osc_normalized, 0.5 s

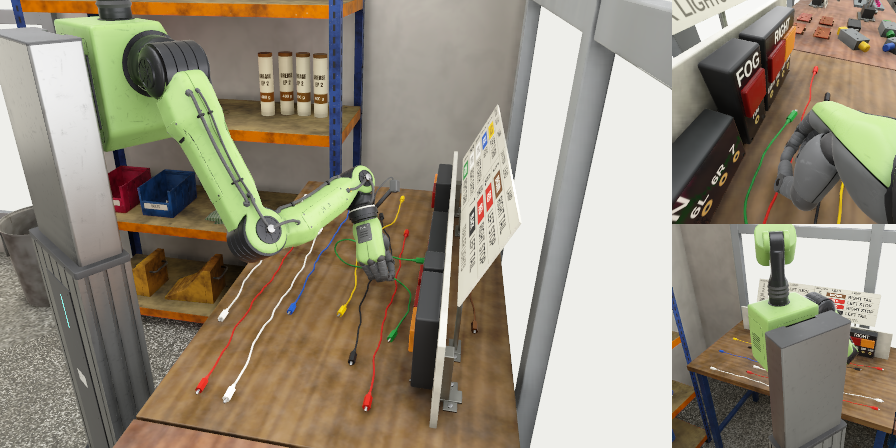R 375 -463 69, 39 -27 -88, -81 -55 -19, 0, tips 17 40 107, 19 52 108, 7 43 75, -10 40 66. Base. Camera -433 -1111 697, 63 64 -44, 72 -70 0

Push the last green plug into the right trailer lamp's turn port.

[-0.605, -0.303, -0.143, -0.205, 0.241, 0.183, 1.00, 0.006, 0.001, -0.010, 0.008, -0.019, -0.009, 0.001, 0.000, -0.034, 0.000, 0.003, -0.027, 0.000, 0.000, 0.000]
